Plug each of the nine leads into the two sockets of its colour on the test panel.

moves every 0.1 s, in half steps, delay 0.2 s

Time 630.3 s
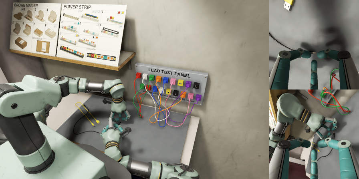C534 R463662414488509599501600491022t500481633i517509632m484510633e537665337 L470687449499600505488495599020t500518632i516491633m484491633e401618437

hold
hold
L501496496
hold
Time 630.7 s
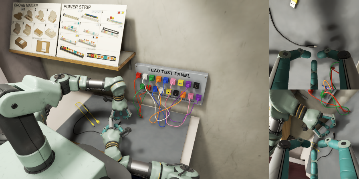C534 R463662414488509599501600491022t500481633i517509632m484510633e537665337 L472683447499600505489495599020t500518632i516491633m484491633e402615438

hold
L499504498502512499500
L496512499504528499500
L493524503506548499500
L491534504508564500500
L490540506509572498500
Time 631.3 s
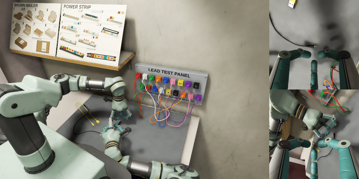C534 R463662414488509599501600491022t500481633i517509632m484510633e537665337 L472684446500600506494494600020t500518632i516491633m484491633e402616438

L491542504509570498500
L493538503507552497500
L496534501504532499500
L498526500
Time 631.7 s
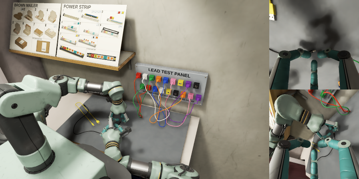C534 R463662414488509599501600491022t500481633i517509632m484510633e537665337 L470690448503599510529490595020t500518632i516491633m484491633e399618438

L499518498t500496500i496502500m504502500
Lt500495500i495502500
Lt500495500i496502500m504502500
Lt500496500i496502500m504502500
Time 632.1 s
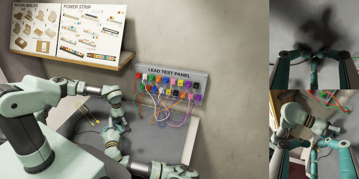C534 R463662414488509599501600491022t500481633i517509632m484510633e537665337 L470695448505599511542488590020t500518632i515491633m484491633e398620437

Lt500501500i499500500m501500500
L500502498t500499499i496502498m503502498
Lt500498498i495502497m504502497
L500502498t500497498
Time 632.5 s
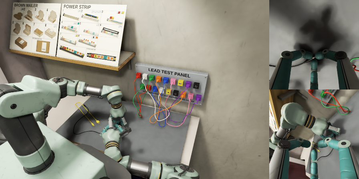C534 R463662414488509599501600491022t500481633i517509632m484510633e537665337 L470695448505599511542488590010t500513633i512494632m488494632e398620437

hold
hold
L500498498t500497499i495503498m505502498
L500492498
L499482496i495503497m505503497
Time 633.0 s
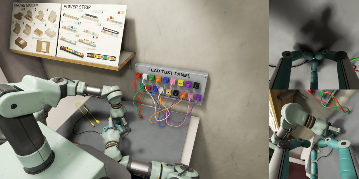C534 R463662414488509599501600491022t500481633i517509632m484510633e537665337 L470695448505599511542488590008t500512631i511494631m489494631e398620437

L496470491500498500500
L489456475500492500500
L479446456498484501500
L470438434496472501500i495502497
